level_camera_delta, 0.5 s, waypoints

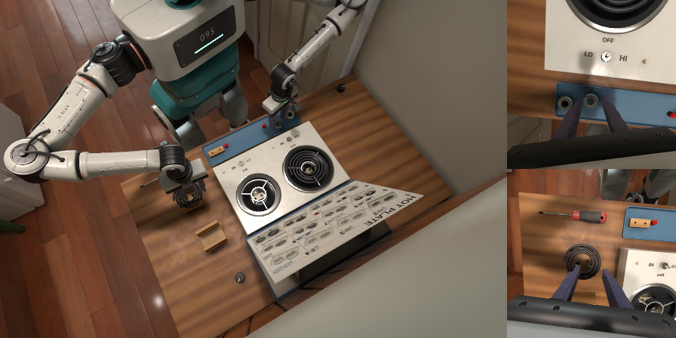R -210 931 299, 1 100 0, 91 -1 42, 53. L 79 991 600, 0 100 0, -73 0 -69, 48. Base. Camera 1809, -1 93 38, 100 1 0

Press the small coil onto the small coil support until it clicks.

R445507487500502501500 L500500500500500500500
